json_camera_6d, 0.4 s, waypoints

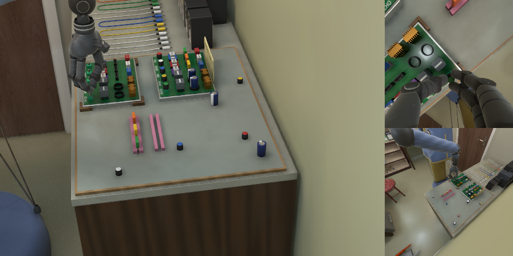R -312 -135 1950, -1 84 55, -60 43 -67, 3, tips 0 -13 176, 15 14 178, -15 11 177. Base. Camera 1112, -3 -81 -59
{"arm": {"position": [-0.312, -0.135, 1.950], "rotation": [0.801, 0.331, -0.500, -0.599, 0.434, -0.673], "gripper": 0.003, "thumb": [0.000, -0.013, 0.176], "index": [0.015, 0.014, 0.178], "middle": [-0.015, 0.011, 0.177]}, "base": [0.000, 0.000, 0.000]}

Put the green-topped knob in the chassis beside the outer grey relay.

{"arm": {"position": [-0.312, -0.133, 1.951], "rotation": [0.800, 0.333, -0.499, -0.600, 0.436, -0.671], "gripper": 0.000, "thumb": [0.000, -0.007, 0.174], "index": [0.015, 0.008, 0.176], "middle": [-0.015, 0.007, 0.176]}, "base": [0.000, 0.001, 0.000]}
